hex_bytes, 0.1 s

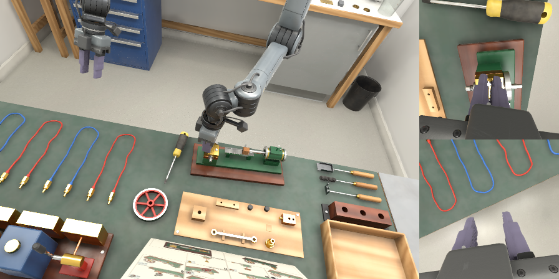R -315 567 674, -16 91 -39, -92 0 39, 40. L 81 671 483, 0 100 0, 33 0 94, 8. Base. Camera 768, 10 79 60, 99 -13 0

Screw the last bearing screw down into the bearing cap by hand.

8008008008008008009378008008008087FDAAAFFF800800800
